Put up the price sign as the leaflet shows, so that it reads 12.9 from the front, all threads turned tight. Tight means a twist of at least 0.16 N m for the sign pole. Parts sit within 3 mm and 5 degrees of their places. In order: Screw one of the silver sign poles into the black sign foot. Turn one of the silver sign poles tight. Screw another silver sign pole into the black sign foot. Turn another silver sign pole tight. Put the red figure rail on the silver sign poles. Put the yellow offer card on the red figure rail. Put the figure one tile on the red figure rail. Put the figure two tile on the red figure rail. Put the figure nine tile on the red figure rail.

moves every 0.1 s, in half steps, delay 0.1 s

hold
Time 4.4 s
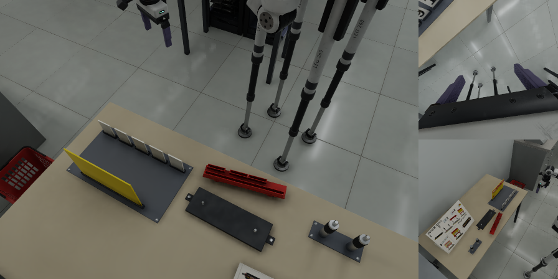C557 R454650449500600500435500576110e493611529

Re494512500
Re482532499
Re474546497
Re478538496
hold
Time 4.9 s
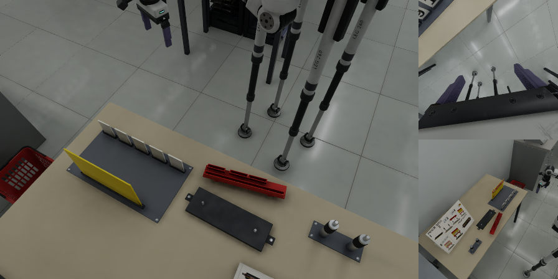C557 R454650449499600499435500576110e490616529

hold
B501500500
B509504500
B523510500
B537516501
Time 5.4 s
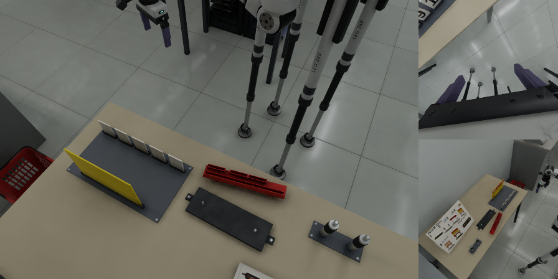C557 R453649448499600499435500576110e488619528

B545520501
B545520500
B538517500
B524510500
B509504500
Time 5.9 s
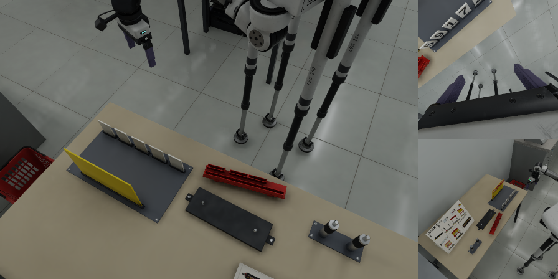C557 R442650425500600500435500576110e478619506

hold
hold
hold
hold
hold
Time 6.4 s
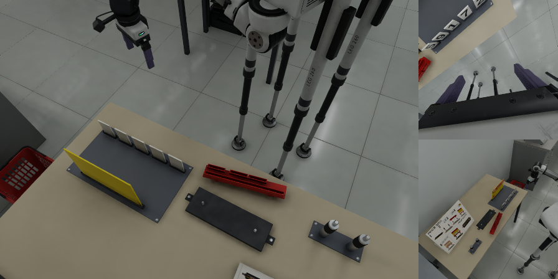C557 R442650425500600500435500576110e477619504

R519502482500498500460
R538504465500498500460
R549504457500498500460
R551504456500496500500
R560506446500496500500
